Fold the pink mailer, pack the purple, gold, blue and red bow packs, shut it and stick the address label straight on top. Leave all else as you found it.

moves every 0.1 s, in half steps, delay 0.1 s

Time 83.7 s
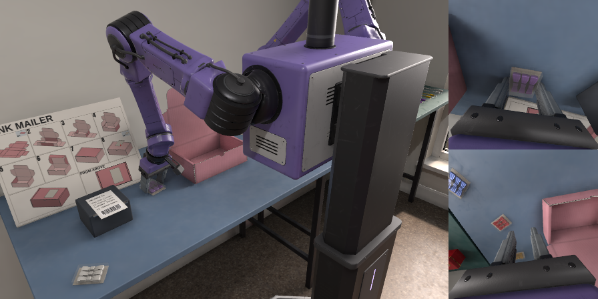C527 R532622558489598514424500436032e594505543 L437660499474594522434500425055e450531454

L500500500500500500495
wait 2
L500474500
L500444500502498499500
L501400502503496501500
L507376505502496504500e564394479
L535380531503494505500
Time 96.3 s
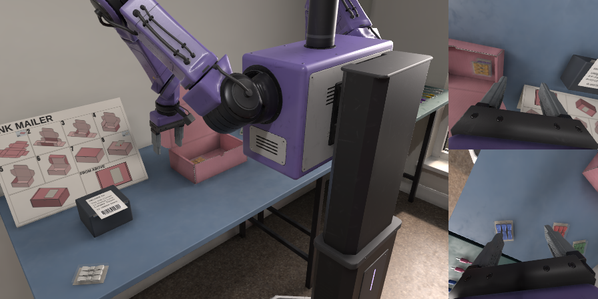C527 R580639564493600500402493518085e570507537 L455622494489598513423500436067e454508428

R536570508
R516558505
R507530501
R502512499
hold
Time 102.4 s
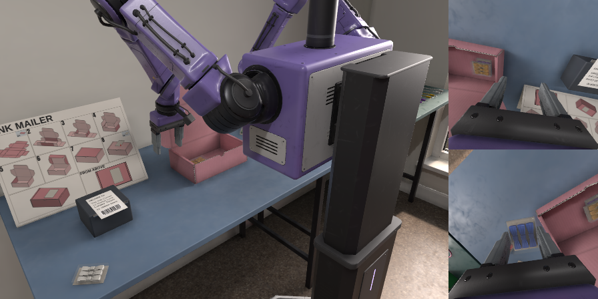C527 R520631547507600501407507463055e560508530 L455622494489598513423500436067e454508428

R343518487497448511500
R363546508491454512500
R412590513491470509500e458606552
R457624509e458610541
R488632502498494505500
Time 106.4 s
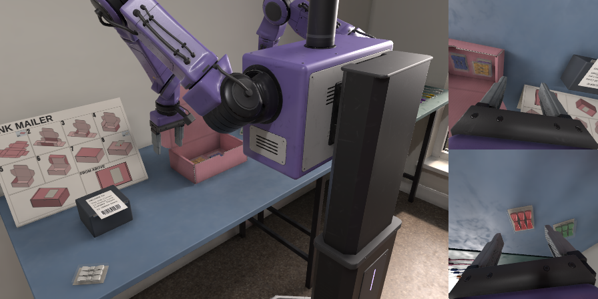C527 R543651584513594532408500539086e545525529 L455622494489598513423500436067e454508428

R498558501
R500548500
R500528500
hold
R499502498
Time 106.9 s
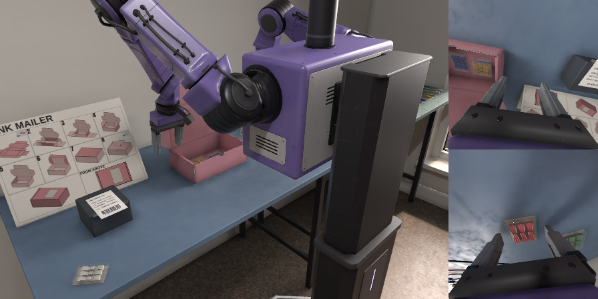C527 R543660584513594532408500539086e542533531 L455622494489598513423500436067e454508428

hold
R500500500500500500465
hold
hold
hold
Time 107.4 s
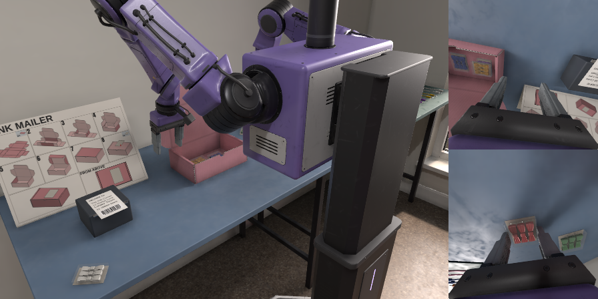C527 R543660584513594532408500539055e541533530 L455622494489598513423500436067e454508428

hold
R500500500500500500495
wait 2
Re506498506
Re510494510
Re513494516
Re517494518
Re519494522
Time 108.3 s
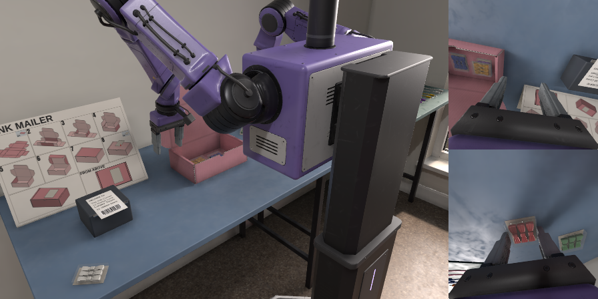C527 R543660584513594532408500539055e543532533 L455622494489598513423500436067e454508428

Re521492523
R500482500500498500500
R500456500499496498500e536456512
R497416499497492499500e556424506
R494380494496486497500e582398501
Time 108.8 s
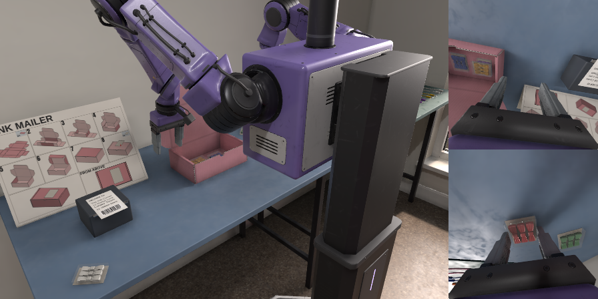C527 R543656584513594532407500538055e550525536 L455622494489598513423500436067e454508428

R475374470495480496500
R447394435493472492500
R418422410495460487500e515444451
R394444400503446480500e485468442
R381460401510436476500
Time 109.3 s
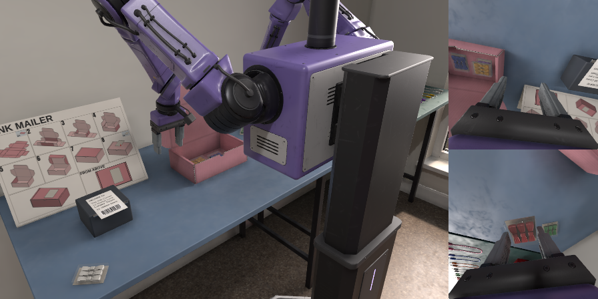C527 R534634574512594532402506519055e558509528 L455622494489598513423500436067e454508428

R379478397516430475500e450502436
R378490400512424484500e464512467
R375500404503420496500e483514498
R374506422488418511500e505514531
R377510444474418523500e527522567
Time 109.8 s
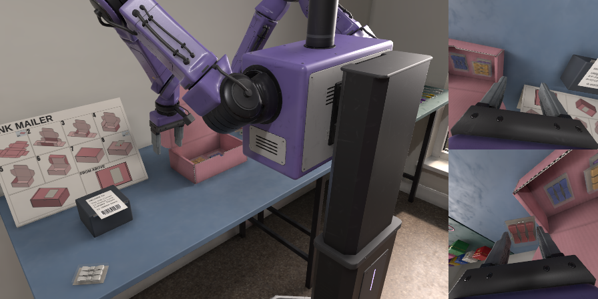C527 R508630553502590543407518468055e551510522 L455622494489598514423500436067e454508428

R402538469473434526500e514540572
R438584486481460519500e477564546
R472616495e443578512
R489622497e441584504
R497600499e461574512
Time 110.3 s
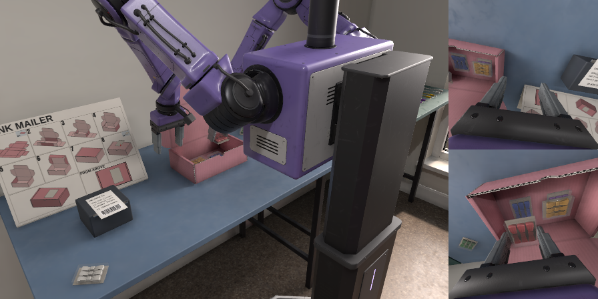C527 R492644547479594527423501436055e547523531 L455622494489598513423500436067e454508428

R503572501e480558518
R504542503e492536515
R504520503498500501514
R503508501500500500512
hold
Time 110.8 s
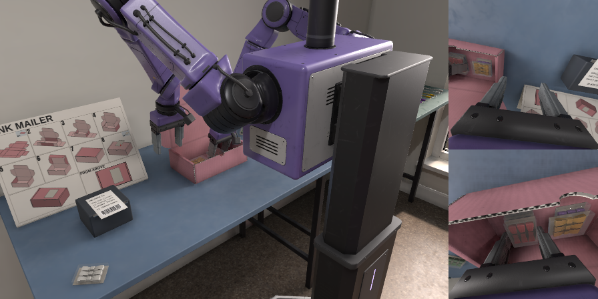C527 R492656547478594527423500436069e544531533 L455622494489598513423500436067e454508428

hold
R500500500
hold
hold
hold
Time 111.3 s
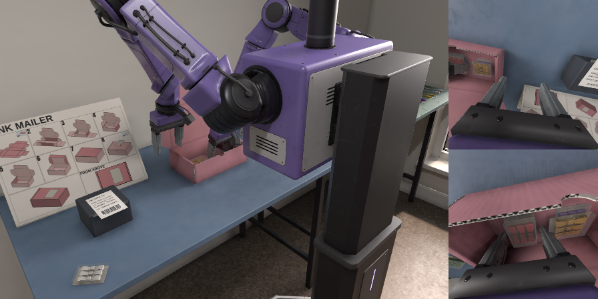C527 R492656547478594527423500436067e544531533 L455622494489598513423500436067e454508428

hold
hold
R500472500 L517506516506506515463
R500442500 L535512531512510530500
R501408502 L559524550520520546500
R504390500e559428512 L573534560524526553500
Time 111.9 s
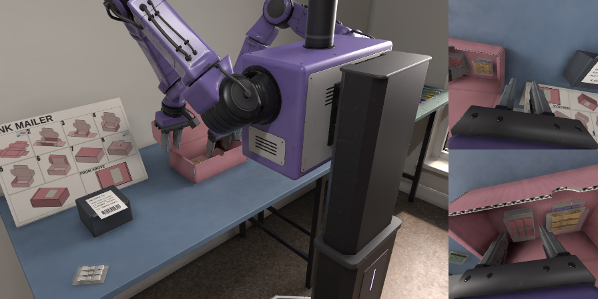C527 R491649547478594527423501436067e547525533 L459624498476595519421492439030e463504439

R499384498496492497463e574438528 L577546567530538547500
R490386490492472493500e587462551 L565556570535556531500
R482394487488452486500e593490571 L542558566537572510500
R482402492483432482500e597520587 L512546555534582486500
R491408505481418481500e595540587 L480524543527586474500
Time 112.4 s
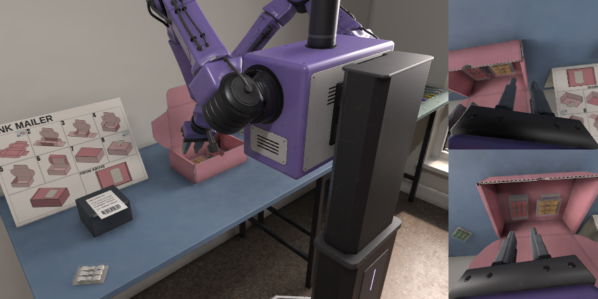C527 R490625545478596517440501420030e565518543 L471634512473581551405487472030e467512456

R510416527480410484500e594552581 L453496530518590470500
R526424545482408487500e592554569 L433468520507592476500
R542434561485406492500e583556557 L418436512493594488500
R553448574489406497500e578554547 L413412508480592501500
R563460584496406500500e575550537 L414396505467586518500
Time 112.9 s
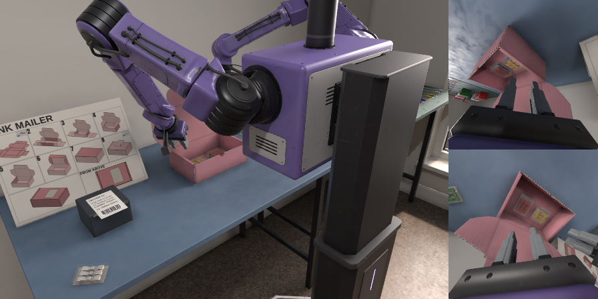C527 R495609554484598493501493400030e583528557 L458627517523581555407502536030e444522430

R573472590499406503500 L423390505455578531500
R577476592505406504500 L435392506448570539500
R564482588507416505500 L442404515451560540500
R524492578506440503500 L449432536462542532500
R485502565505466502500 L455460551476526520500
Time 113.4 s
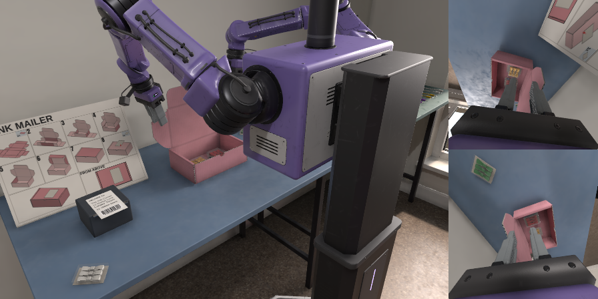C527 R508604572487598486560497420030e595536562 L445607520519597514434502575030e455513441

R464506547 L464486551
R466506530502494499500 L475498538
R480502513 L489500522
L498498508
hold
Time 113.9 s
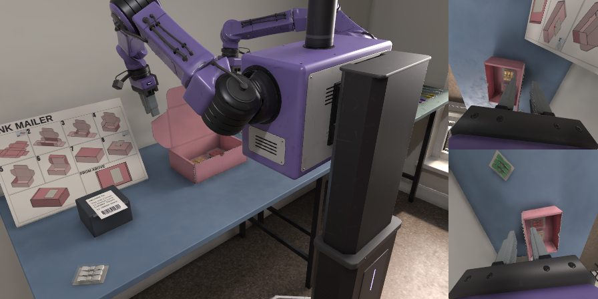C527 R502605579489598486565497424030e588538562 L440605527516598508438503578030e456517450

hold
hold
hold
R500500500
R499504498 L503502501
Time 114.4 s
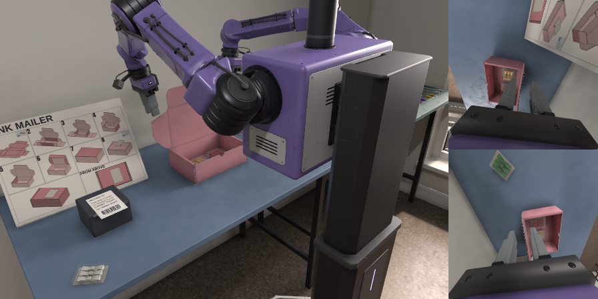C527 R502605579488598487565497424030e588538562 L440605527516598508438503578030e456517450

R496512493503502501500 L506510503501498502500
R493524492503504501500e497512504 L510524506501496502500
R493536492e498518505 L507536505
R498542496 L504542503
R499546498 L502546499
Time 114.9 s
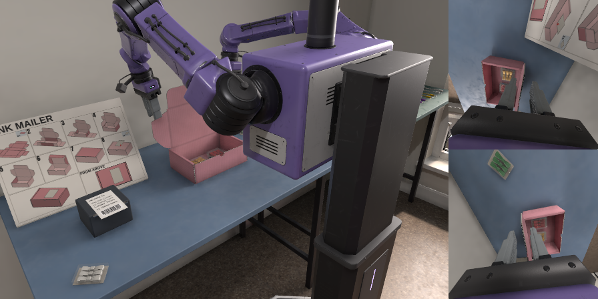C527 R501610578488599488564498423030e587540562 L441610528515598509436502577030e456519452

R502542499 L501542497
hold
L500512500
R500502500
R502500499500500500470 L500500500500500500470
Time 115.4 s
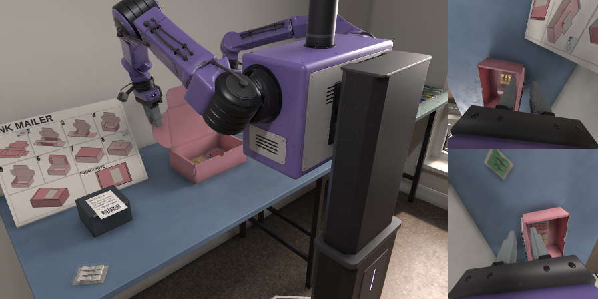C527 R501615577488599488564498423030e587542563 L441616528515598509436502577030e456521453

hold
R500500500
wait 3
L502500499
Le478516485
Le460530472
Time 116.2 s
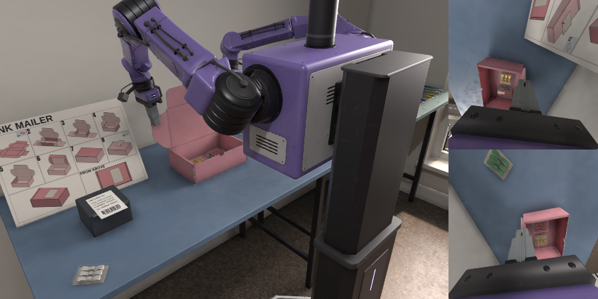C527 R501616577488599488564498423002e587542563 L441616528515598509436502577002e455521453

Le446544463
Le446550463
Le449556464
Le452562467
Le457566471
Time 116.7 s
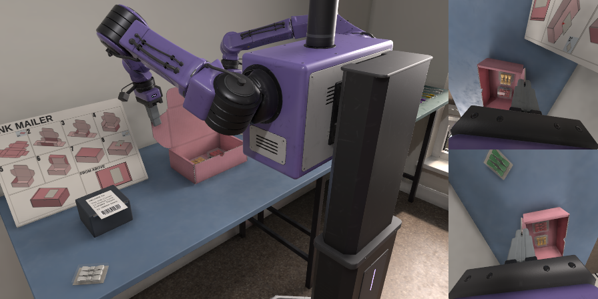C527 R501616578488599488564498423002e587542563 L441616528514599508436502577002e445531446

Le461570469
Le465572473
Le470576473
Le475578479
Le481580481
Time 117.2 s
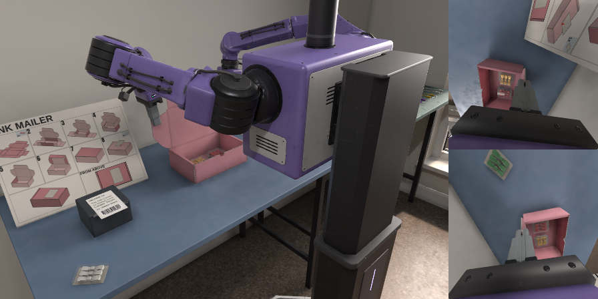C527 R501615578488599488564498423002e587542563 L441616528513599508436502577002e438546441

Le486576487
R501500497500514500500 L503500501503486496500e490560485
R502500495500532500500 L504500500503468496500
R503500489500558500500 L512500496504442498500
R504500482500578500500e515470494 L518500495502420499500
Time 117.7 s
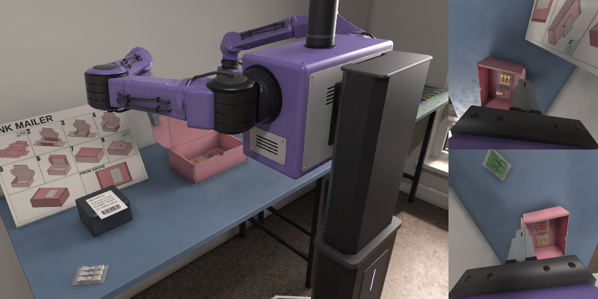C527 R502615577487599489555498417002e588540563 L441616528512599509429502570002e436555438

R501498477502594499500e510462490 L525500496502404499500
R496498471502602499500e499456485 L529500498502396499500
R490498469502606499500e481448478 L533500503502394499500
R483500468500608500500e465444473 L534500509500394500500
R479500470500606500500e452442467 L535500515503394501500e514464526
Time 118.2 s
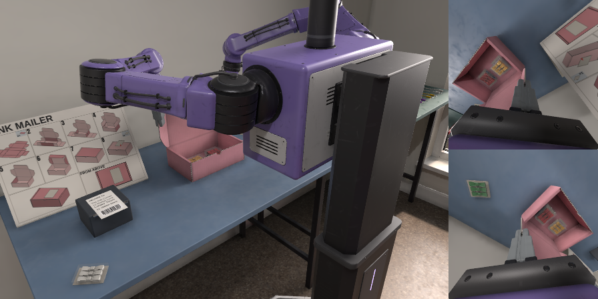C527 R501615572484599501489500401002e587531559 L446616527502599515400501507002e436549437

R477502469504604503500e444442460 L535502518505396504500e518464533
R478506468510596510500e448440453 L535506515515404508500e516466525
R485512465518586520500 L537512510525416514500e514468517
R495518466525564530500 L535520497534438520500
R505524468531538533500e444422412 L529526487538462525500
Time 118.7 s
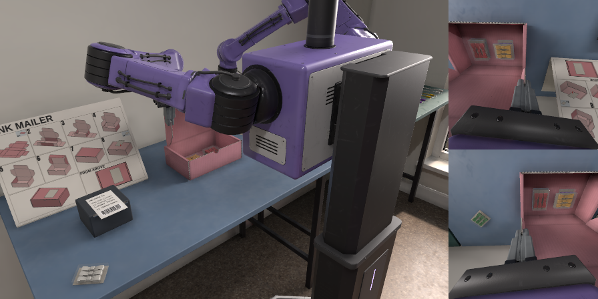C527 R497617566483597520427501432002e577517549 L453617530485597520419499441002e439542441

R513528473534520534500e434426399 L525530480539480527500
R520532473538512532500e438454420 L523532479541488530500
R523540476538506532500e460500476 L520540478542494532500
R523546479541504535500e473544526 L518546479544496535500
R517548482543502538500e470576550 L517550482545498537500e492562511
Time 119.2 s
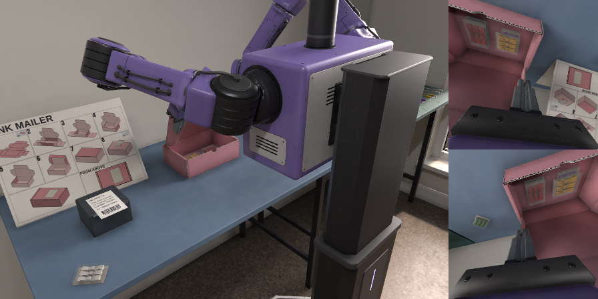C527 R500623560464581547419498442002e567511539 L459623526462582544427503431002e438543439

R510552485544502540500e474616573 L512552484549498540500e497582520
R504554482544500540500e510678611 L509556486549498540500e503596526
R502550487541500537500e546712619 L505552488546498534500
R505542493535500531500e568706597 L508544493539500531500
R509528500523500522500e556646554 L510530497526500522500
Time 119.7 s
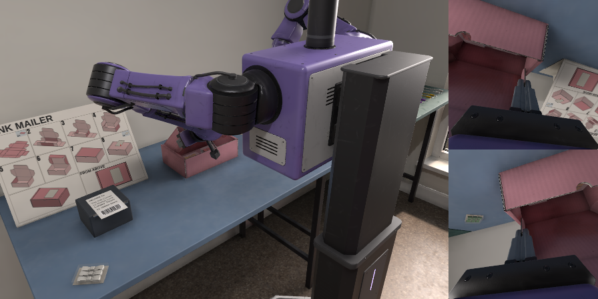C527 R502634556446550568420494441002e569545558 L461634523444551565427507432002e438560444

hold
R504504498506500503500
hold
R500500500
hold
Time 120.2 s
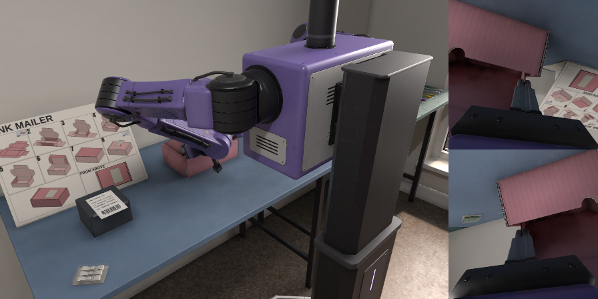C527 R503637556443540571420493440002e573555561 L462637522441541569426508433002e439565445

R503498501500500500516 L500500500501500502516
R506496499e514506506 L499498494
R511496499e520508507 L499496489
Re517508507
R507498496498500496518e514500506 L500496491495502498500
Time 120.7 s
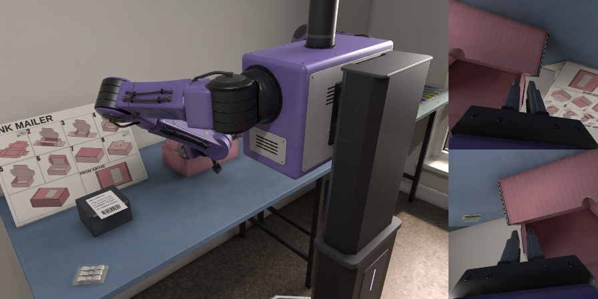C527 R504636556443540571420493440018e575556562 L462637522441541570426508433018e439565444

R503490485493494483500e524490507 L503490480481504490500
R502480470485488467500e525460505 L503484464463510481500
R501462452476480447500e524418498 L494476451443522474500
R501450438471472434500e511380483 L483474448431538469500e479372402
R498436433474460430500e512364471 L468478458430556467500e494364396
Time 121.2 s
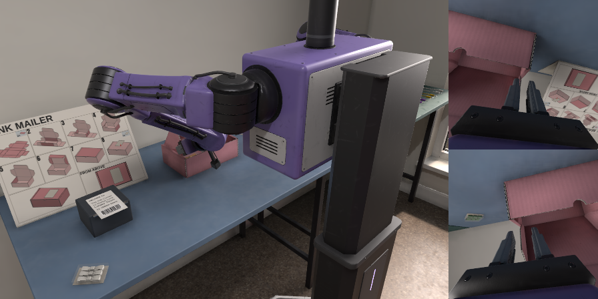C527 R505633551448558563424503435036e579545562 L461634516451561562422500438018e435549435

R494430438478450434500 L459484474439568467540e520356428
R491432450485450447500 L461486496457568475540e537372476
R493438465489452458500 L467488511474562485540e548390513
R493442474491456466500 L475492518484558491531e551414540
R492444477492458468500 L479498520488556495500e540446540
